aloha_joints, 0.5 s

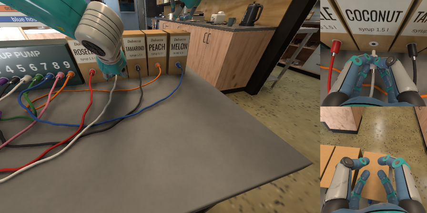R joints 101 26 -102 54 -99 25 -2, 742 -34 228, 75 34 -57, -7 -81 -58, 27, tips 0 -20 123, 20 0 123, 0 20 124, -20 0 123. L joints 86 38 -104 101 -145 79 77, 569 192 64, 72 29 -63, 68 -50 54, 7, tips 0 3 120, 6 0 121, 0 -17 122, -16 0 122. Torso joints 444. Base. Head 3 39. Camera 163 4 228, 77 4 -63, 5 -100 0
[1.509, 0.666, -1.817, 1.759, -2.533, 1.381, 1.340, 0.06, 0.000, 0.003, 0.120, 0.006, 0.000, 0.121, 0.000, -0.017, 0.122, -0.016, 0.000, 0.122, 1.758, 0.448, -1.783, 0.934, -1.720, 0.444, -0.042, 0.21, 0.000, -0.020, 0.123, 0.020, 0.000, 0.123, 0.000, 0.020, 0.124, -0.020, 0.000, 0.123, 0.444, 0.000, 0.000, 0.000, 0.052, 0.682]

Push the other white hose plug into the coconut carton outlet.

[1.503, 0.680, -1.823, 1.707, -2.563, 1.312, 1.302, 0.00, 0.000, -0.013, 0.108, -0.021, 0.000, 0.099, 0.000, 0.011, 0.103, 0.011, 0.000, 0.103, 1.758, 0.448, -1.783, 0.933, -1.720, 0.444, -0.043, 0.22, 0.000, -0.020, 0.123, 0.020, 0.000, 0.123, 0.000, 0.020, 0.124, -0.020, 0.000, 0.124, 0.444, 0.000, 0.000, 0.000, 0.054, 0.680]
